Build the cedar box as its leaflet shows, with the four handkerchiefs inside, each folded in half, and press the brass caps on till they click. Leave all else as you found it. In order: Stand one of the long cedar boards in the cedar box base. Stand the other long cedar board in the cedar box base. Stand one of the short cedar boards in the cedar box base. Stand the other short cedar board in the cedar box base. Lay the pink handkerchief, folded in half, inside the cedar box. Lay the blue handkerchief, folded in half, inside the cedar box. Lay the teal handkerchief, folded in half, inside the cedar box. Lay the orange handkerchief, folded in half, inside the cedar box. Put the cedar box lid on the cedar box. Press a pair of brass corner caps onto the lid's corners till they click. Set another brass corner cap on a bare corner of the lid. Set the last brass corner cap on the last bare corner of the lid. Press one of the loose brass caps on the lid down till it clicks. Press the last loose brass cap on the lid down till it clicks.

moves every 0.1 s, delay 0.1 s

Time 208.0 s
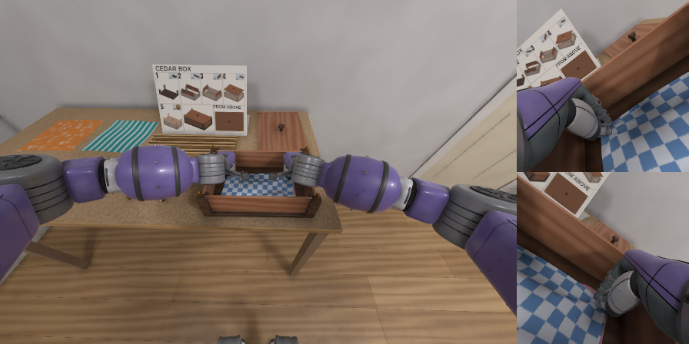C549 R526622353500598517501483598000t514539622i520551624m505553624r487557622e590566281 L475622353500598517499517402000t515460624i522446625m505447625r487444622e411554286 E500549

Rm499511501r500507500 Lt500511500i499489499m499488500r500493499
Rt500496501m499505501 Lt500505500i500496499m499495500
Ri500501500 Lt500501500i500500499r500497500
hold
Li500501500
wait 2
R500495500 L500494499
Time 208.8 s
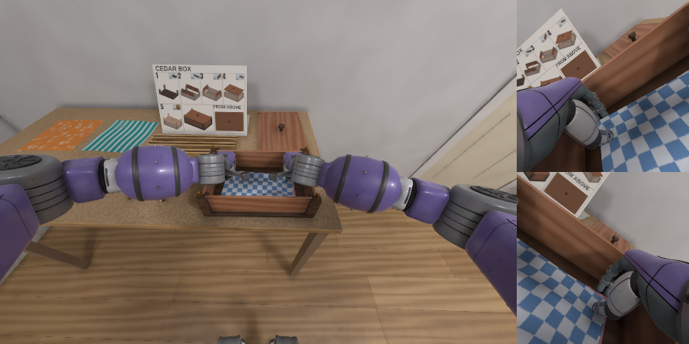C549 R526622353500598517501483598018t515530625i521563625m504563626r487564622e590566281 L475622353500598517499517402018t515470624i521437625m504436625r487436622e411554286 E500549

R500488499 L500488499
R500480498 L500481498t500498500m500501500r500504500
R500476497 L500476497t500493498i500502499m500502499
R500475495498500500500e505486504 L500474495498500500500t500499500i500499500m501500500r500501500
R500475493496500500500e505485505 L500474494496500500500t500502501i500500501m500500501r500497500
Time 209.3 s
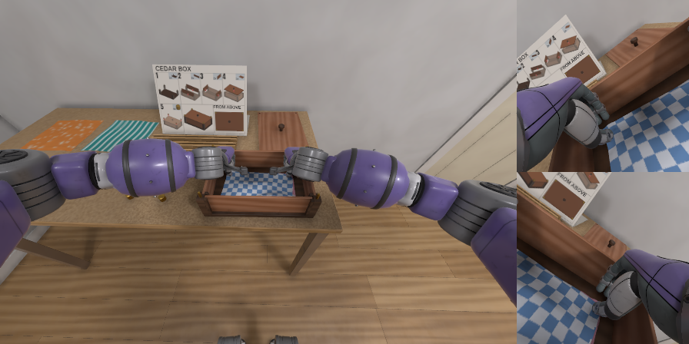C549 R526613352500599517501483598018t515530625i521563625m504563626r487564622e592561282 L475613352500599517499517402013t515466623i521438624m504438625r487440622e409550286 E500549

R500475493496500500500e504486505 L500475492496500500500m500499501e495482502
R500474492496500500500 L500475491496500500500e495482501
R500475491495500500500 L500475491495500500500t500501500e496484500
R500475490495500500500 L500474491495500500500e496485500
R500476491495500500500 L500476491495500500500e496485500
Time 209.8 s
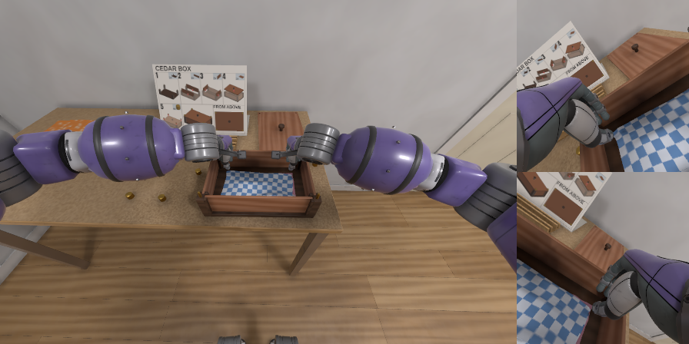C549 R526599346500600509501491600018t515530625i521563625m504563626r487564622e594554284 L475598347500600509499509400017t515469624i521437626m504437626r487436622e406541286 E500549

R499475491495500500500 L500476491496500500500
R499475491496500500500 L500475491496500500500
R499477491496500500500 L499477491496500500500
R500480493496500500500 L500480493496500500500
R500486495 L500486495497500500500
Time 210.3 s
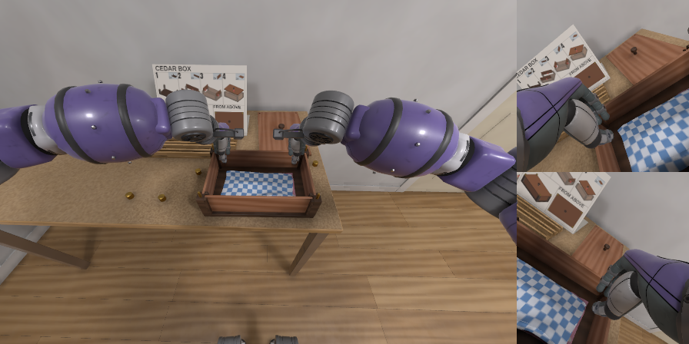C549 R526587342500600502501498600018t515530625i521563625m504563626r487564622e595548285 L475587342500600502499502400018t515470624i521437626m504437626r487436622e404534286 E500549

R500493497 L500493497
L500498499
R500500500499500500500
hold
hold
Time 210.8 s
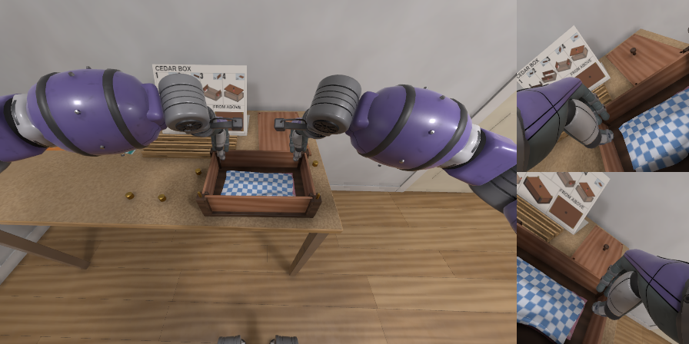C549 R526584340500600500501500600018t515530625i521563625m504563626r487564622e595547286 L475584341500600500499500400018t515470624i521437626m504437626r487436622e404533285 E500549

hold
L500500500 B500501500
B501503500
B501505500
B502507500
B502509500
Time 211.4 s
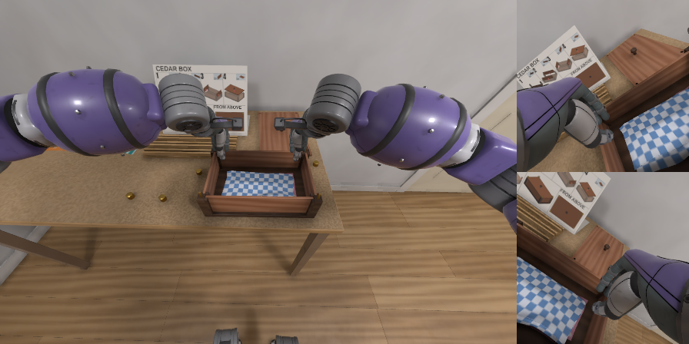C549 R526584340500600500501500600018t515530625i521563625m504563626r487564622e595547286 L475584341500600500499500400018t515470624i521437626m504437626r487436622e404533285 E500549

B502512500
B503514499
B503516499
B504517500
B504519500
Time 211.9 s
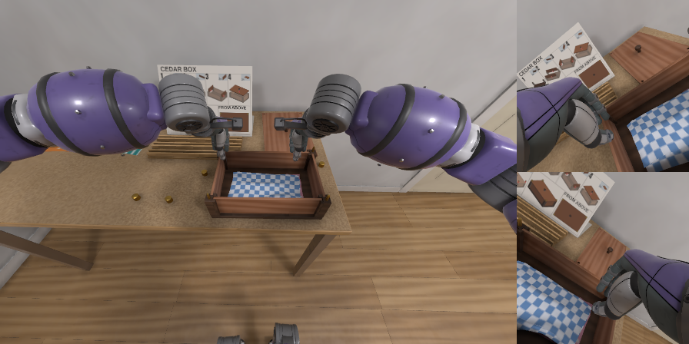C549 R526584340500600500501500600018t515530625i521563625m504563626r487564622e595547286 L475584341500600500499500400018t515470624i521437626m504437626r487436622e404533286 E500549

B505521499
B505523499
B505525500
B505526500
B506527499
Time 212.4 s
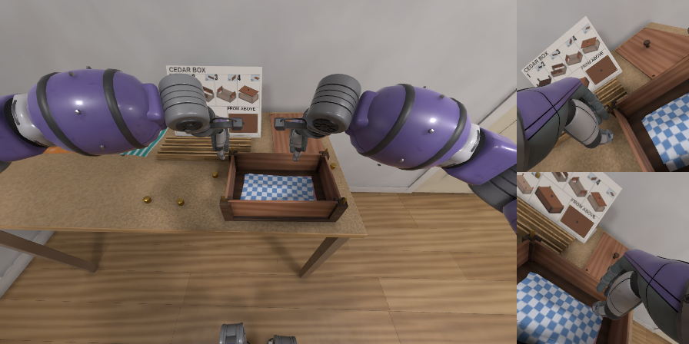C549 R526584340500600500501500600018t515530625i521563625m504563626r487564622e595547286 L475584341500600500499500400018t515470624i521437626m504437626r487436622e404533285 E500549

B507529499
B507530499
B507532499
B507533499
B507535500
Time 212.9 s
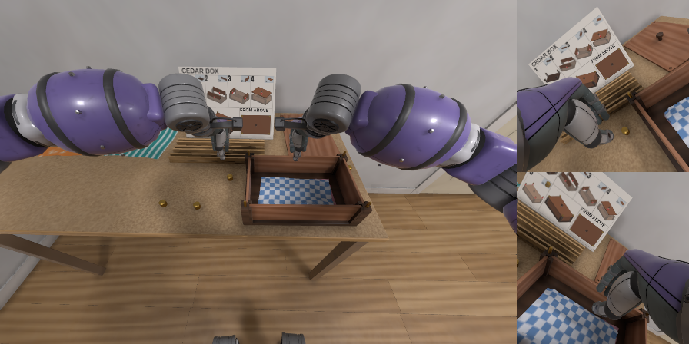C549 R526584340500600500501500600018t515530625i521563625m504563626r487564622e593547286 L475584341500600500499500400018t515470624i521437626m504437626r487436622e402533286 E500549

B508536500
B508537499
B508538499
B508539499
B509538499
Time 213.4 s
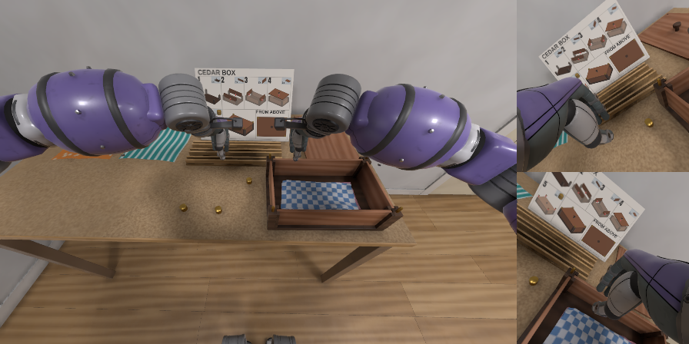C549 R526584340500600500501500600018t515530625i521563625m504563626r487564622e593547286 L475584341500600500499500400018t515470624i521437626m504437626r487436622e402533286 E500549

B509539499
B509541499
B509542499
B509541499
B509541499
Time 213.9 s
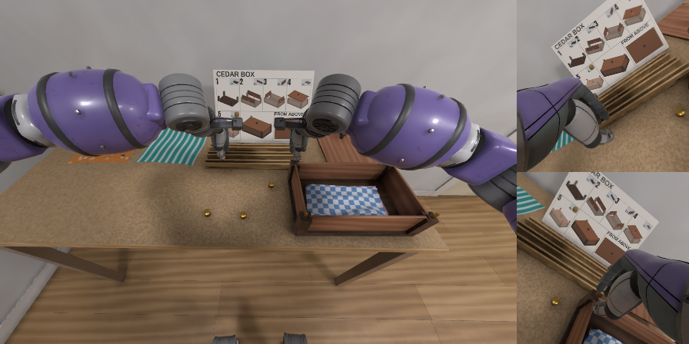C549 R526584340500600500501500600018t515530625i521563625m504563626r487564622e593547286 L475584341500600500499500400018t515470624i521437626m504437626r487436622e402533286 E500549

B509541499
B509541499
B509541499
B509541499
B509542499
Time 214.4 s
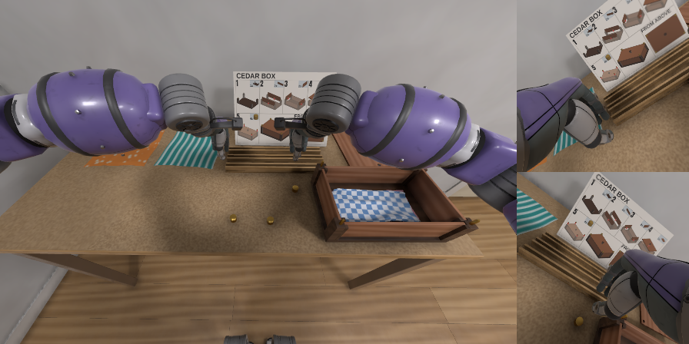C549 R526584340500600500501500600018t515530625i521563625m504563626r487564622e593547286 L475584341500600500499500400018t515470624i521437626m504437626r487436622e402533286 E500549

B508541499
B508539499
B508538499
B509539499
B508538499
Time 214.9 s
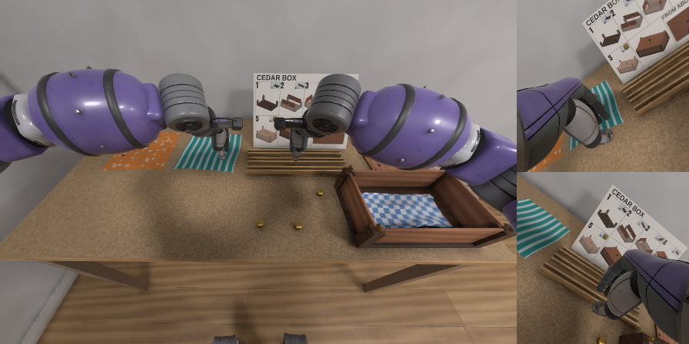C549 R526584340500600500501500600018t515530625i521563625m504563626r487564622e594547286 L474584341500600500499500400018t515470624i521437626m504437626r487436622e404533286 E500549

B508536499
B508536499
B508534500
B507533500
B506531499
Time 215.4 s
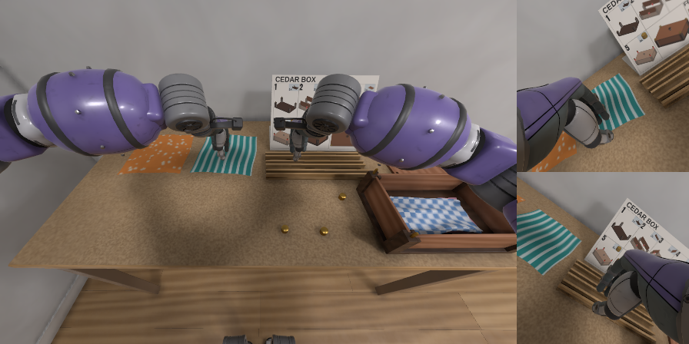C549 R526584340500600500501500600018t515530625i521563625m504563626r487564622e593547286 L475584341500600500499500400018t515470624i521437626m504437626r487436622e403533286 E500549

B506531499
B506529499
B506527499
B506526499
B506524500
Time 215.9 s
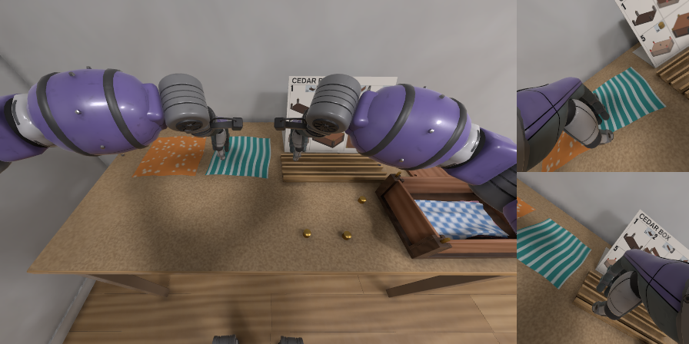C549 R526584340500600500501500600018t515530625i521563625m504563626r487564622e594547286 L475584341500600500499500400018t515470624i521437626m504437626r487436622e403533286 E500549

B505522500
B504521500
B504519499
B504517499
B503514500
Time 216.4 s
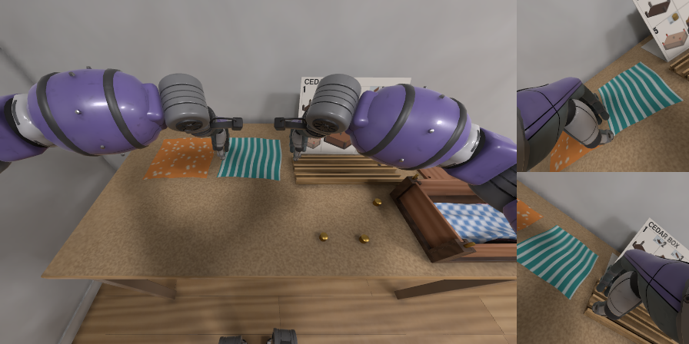C549 R526584340500600500501500600018t515530625i521563625m504563626r487564622e594547286 L475584341500600500499500400018t515470624i521437626m504437626r487436622e404533286 E500549

B503512500
B502511500
B502509500
B501507500
B501504500
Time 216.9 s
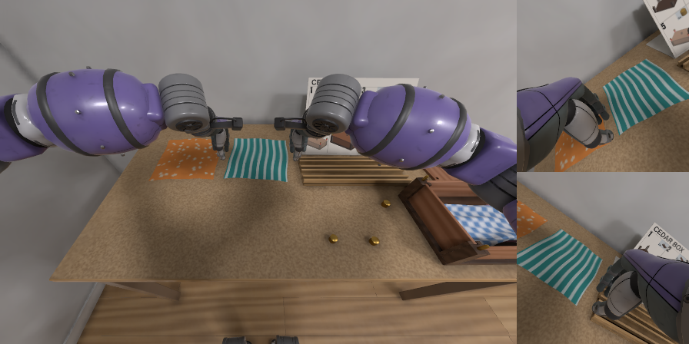C549 R526584340500600500501500600018t515530625i521563625m504563626r487564622e595547286 L475584341500600500499500400018t515470624i521437626m504437626r487436622e404533286 E500549

hold
hold
hold
hold
hold
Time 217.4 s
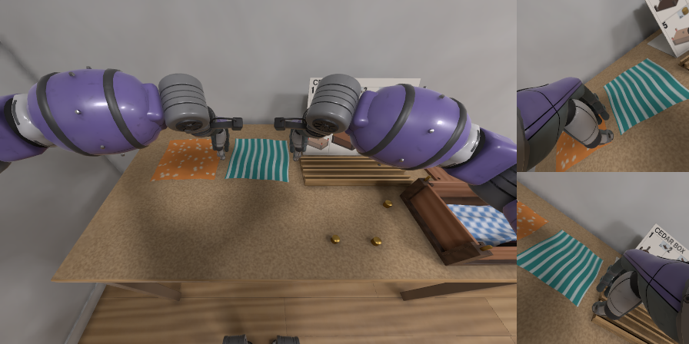C549 R526584340500600500501500600018t515530625i521563625m504563626r487564622e595547286 L475584341500600500499500400018t515470624i521437626m504437626r487436622e404533285 E500549

R500502502t500495500i500505500m500505500r500505500 L500502503t500506500i500494500m500494500r500494500
R500503505t500489500i500511500m500511500r500510500 L500503505t500511500i500488500m500489500r500490500
R500505508t500486499i500514500m500513499r500513500 L500505508t500514500i500486500m500486500r500487500
R500507511t500490500m500510500r500510500 L500507511r500490500
R501510514500501500500 L501509515500501500500
R501511516t500498500 L501511517
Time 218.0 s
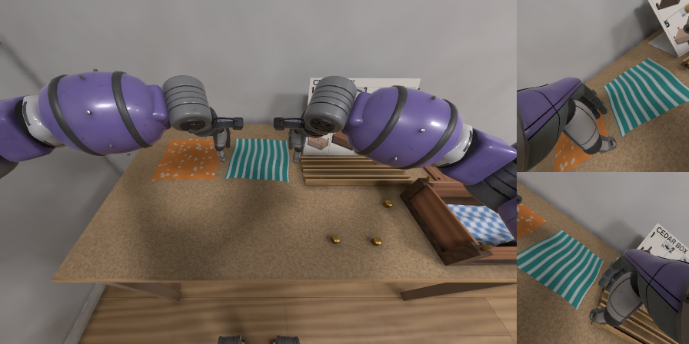C549 R526587345500600500502500600047t515516625i521578625m504578626r487578622e593549286 L475587346500600500498500400047t515484624i521422626m504422626r487422622e406535287 E500549

R501512519 L501513520
R500514521 L500514523
R500515522501501500500 L501514524501501500500
R501515522 L500515524
R501515523501501500500 L501515524e513504507
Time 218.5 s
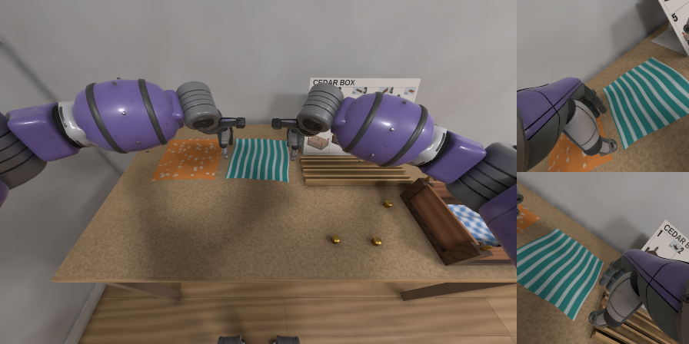C549 R526594355500600500503500600048t515515624i521578625m504578626r487578622e588552289 L475594356500600500497500400048t515485624i521422626m504421626r487421622e412539290 E500549

R501515523 L501514524
R501515522 L501514524501501500500
R500515521501501500500 L500515523
R500515521e487502507 L500515523
R500517521501501500500 L501516523500501500500
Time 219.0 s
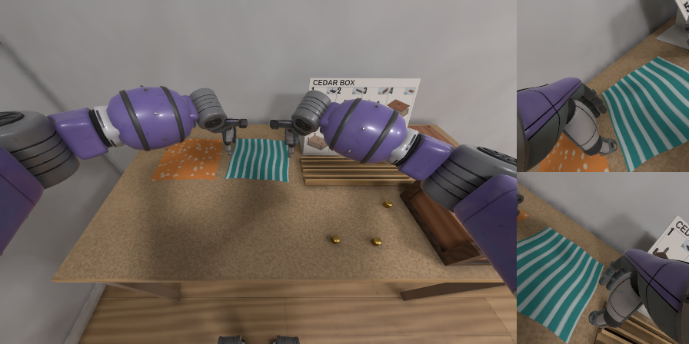C549 R526602367500600500504500600048t515515624i521578625m504578626r487578622e581554292 L475602370500600501496501400048t515485624i521422626m504421626r487421622e420543294 E500549

R501517520 L501518522
R501519518500501500500 L501518521501501500500
R501521516 L501520518
R500522513501501500500 L501522515
R501524511 L501524513501501500500
